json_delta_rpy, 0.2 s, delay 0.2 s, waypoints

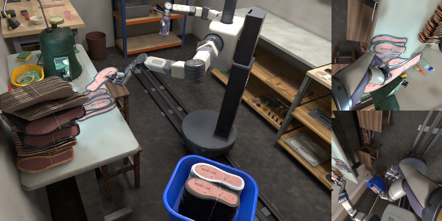R 534 -114 919, -41 91 1, 11 7 -99, 47, tips 15 15 125, 21 78 125, 4 78 125, -12 79 121, -27 80 110. L 497 614 916, 90 44 2, 5 -16 99, 0, tips 16 -37 124, 21 -52 126, 4 -50 125, -12 -47 121, -27 -49 109. Base. Camera -265 1539 1706, 30 -70 -65, -89 -45 6

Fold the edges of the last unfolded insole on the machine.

{"right": {"position": {"x": 0.0, "y": 0.6, "z": 0.0}, "thumb": {"thumb_x": 0.2, "thumb_y": -0.7, "thumb_z": -1.0}, "index": {"index_x": 0.6, "index_y": 0.1, "index_z": 0.1}, "middle": {"middle_x": 0.0, "middle_y": 0.1, "middle_z": 0.0}, "ring": {"ring_x": 0.0, "ring_y": 0.1, "ring_z": 0.0}, "little": {"little_x": -0.5, "little_y": -0.5, "little_z": -0.2}}, "left": {"position": {"x": 45.2, "y": 85.8, "z": 0.7}, "rotation": {"roll": -0.5, "pitch": 0.2, "yaw": 8.0}, "thumb": {"thumb_x": 0.7, "thumb_y": -16.4, "thumb_z": -5.9}, "index": {"index_x": -0.5, "index_y": 10.9, "index_z": -4.3}, "middle": {"middle_x": 0.3, "middle_y": 4.4, "middle_z": -2.1}, "ring": {"ring_x": 0.5, "ring_y": 2.0, "ring_z": -1.1}, "little": {"little_x": -0.5, "little_y": 0.4, "little_z": -0.2}}, "base": {"forward": 0.1, "left": -0.1, "turn_left": 0.0}}
